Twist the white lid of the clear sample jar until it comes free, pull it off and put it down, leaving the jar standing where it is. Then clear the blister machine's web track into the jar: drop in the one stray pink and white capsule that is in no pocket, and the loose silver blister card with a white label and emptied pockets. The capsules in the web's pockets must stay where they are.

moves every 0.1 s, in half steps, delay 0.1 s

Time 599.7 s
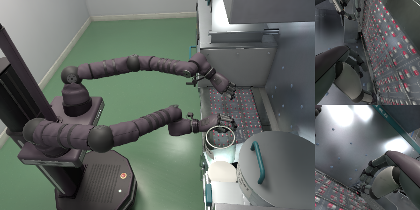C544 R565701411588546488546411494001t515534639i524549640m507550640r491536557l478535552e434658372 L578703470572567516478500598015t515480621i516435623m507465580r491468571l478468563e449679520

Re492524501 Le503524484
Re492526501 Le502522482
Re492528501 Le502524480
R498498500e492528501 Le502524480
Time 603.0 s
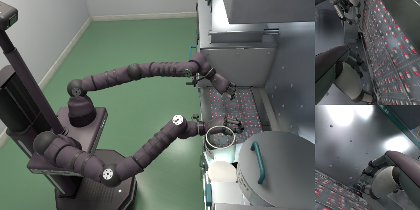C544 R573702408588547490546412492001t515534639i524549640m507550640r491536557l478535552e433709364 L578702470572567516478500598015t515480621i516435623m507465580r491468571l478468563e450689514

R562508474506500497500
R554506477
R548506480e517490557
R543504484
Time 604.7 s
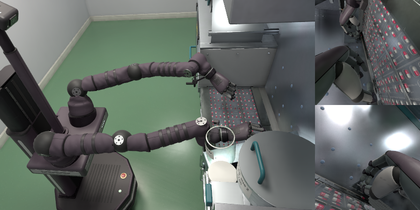C544 R595705401589546492545411490001t516534639i524549640m506550640r491536557l478535552e441698397 L578702470572567516478500598015t515480621i516435623m507465580r491468571l478468563e450689514

R498484496e503496516
R498494496e504498520
R498510498500500502500e503506514
Re500518500
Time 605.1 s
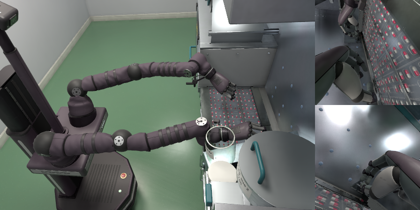C544 R595704400589545492544411490001t516534639i524549640m506550640r491536557l478535552e442697400 L578702470572567516478500598015t515480621i516435623m507465580r491468571l478468563e450689514

R496504496e501516494
R495498494e501514494
Re500510500
Rt502512497
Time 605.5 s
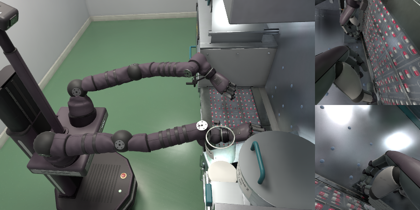C544 R596705400588546492545411490001t516534639i524549640m506550640r491536557l478535552e442698399 L578703470572567516478500598015t515480621i516435623m507465580r491468571l478468563e450689514

hold
hold
Re500512500
Re500512498
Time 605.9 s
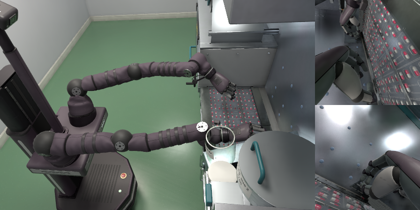C544 R596705400588546492545411490001t516534640i524549640m506550640r491536557l478535552e442698399 L578703470572567516478500598015t515480621i516435623m507465580r491468571l478468563e450689515

hold
hold
hold
R494504499
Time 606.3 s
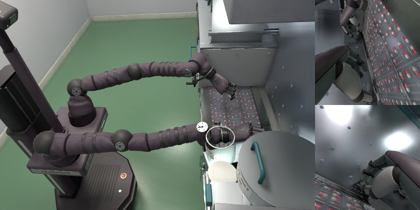C544 R596705400588546492545411490001t516534640i524549640m506550640r491536557l478535552e442698399 L578703470572567516478500598015t515480621i516435623m507465580r491468571l478468563e450689515

R494508499
R494508499
R494506499
hold
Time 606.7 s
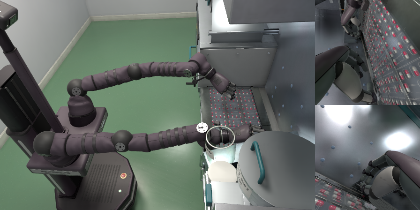C544 R596707400588546492545411490001t516534640i524549640m506550640r491536557l478535552e442699399 L578702470572567516478500598015t515480621i516435623m507465580r491468571l478468563e450689515

hold
hold
R492484495500502498500t501512496m500495498e499512492
R488490503e500526474
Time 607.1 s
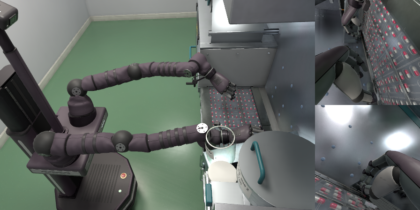C544 R596707400588546492545411490001t515534640i524549640m506550640r491536557l478535552e442700399 L578702470572567516478500598015t515480621i516435623m507465580r491468571l478468563e450689515

R485498509500500500500
R483510516
hold
R491502509
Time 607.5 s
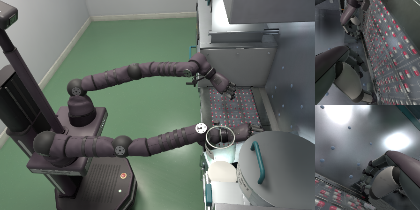C544 R595707401589546491545411490001t515534639i524549640m506550640r491536557l478535552e441705394 L578702470572567516478500598015t515480621i516435623m507465580r491468571l478468563e450688515

hold
hold
hold
hold
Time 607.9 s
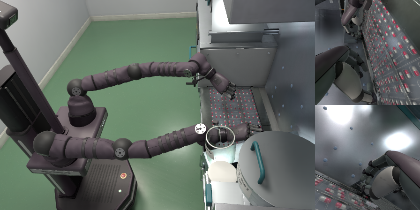C544 R594707402588546491545411490001t515534639i524549640m506550640r491536557l478535552e441706393 L578703470572567516478500598015t515480621i516435623m507465580r491468571l478468563e450688515

hold
R492496499
R490496499
hold
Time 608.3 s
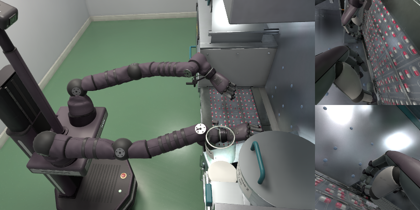C544 R594707402589546492545411490001t515534639i524549640m506550640r491536557l478535552e441706393 L578702470572567516478500598015t515480621i516435623m507465580r491468571l478468563e450688515

hold
hold
R494490501501504506500
R492484503501508514500
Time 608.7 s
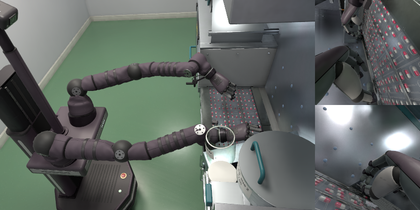C544 R594707402588546492545411490001t515534639i524549640m506550640r491536557l478535552e441707392 L578702470572567516478500598015t515480621i516435623m507465580r491468571l478468563e450688515

R492476501500512520500
R494480499500512522500
R494488497501510514500
R490496501
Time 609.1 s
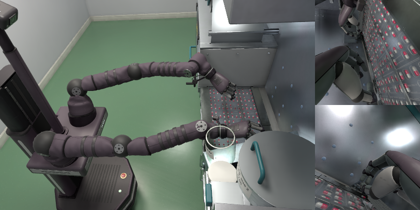C544 R593704401582555486554417486001t515534639i524549640m506550640r491536557l478535552e441694398 L578702470572567516478500598015t515480621i516435623m507465580r491468571l478468563e450688515

R490504499500502502500
R492502497500500502500
hold
R492496501
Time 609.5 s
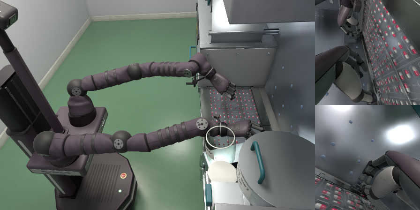C544 R593705401581557485555418485001t515534639i524549640m506550640r491536557l478535552e441696397 L578703470572567516478500598015t515480621i516435623m507465580r491468571l478468563e450688515

hold
hold
hold
hold
